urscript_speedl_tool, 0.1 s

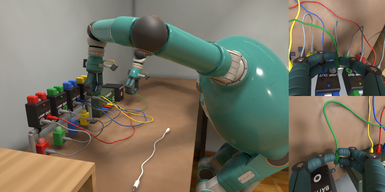R -77 352 1203, -24 95 -21, -39 -30 -87, 3, tips 0 -11 129, 12 9 129, -12 9 131. L -192 240 801, -12 98 -15, -12 -17 -98, 3, tips 0 11 129, 12 -9 130, -12 -9 131. Base. Camera 414, 0 29 96, 100 0 0

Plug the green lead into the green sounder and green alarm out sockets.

speedl(in_tool([-0.009, 0.207, 0.080, -0.17, 0.18, -0.55]), a=5) # right
rq_move(255) # right
set_thumb([0.000, 0.000, 0.000]) # right
set_index([0.000, 0.000, 0.000]) # right
set_middle([0.000, 0.000, 0.000]) # right
speedl(in_tool([-0.030, 0.161, 0.066, 0.03, -0.07, 0.49]), a=5) # left
rq_move(255) # left
set_thumb([0.000, 0.000, 0.000]) # left
set_index([0.000, 0.000, 0.000]) # left
set_middle([0.000, 0.000, 0.000]) # left
set_base([0.000, 0.000, 0.00])
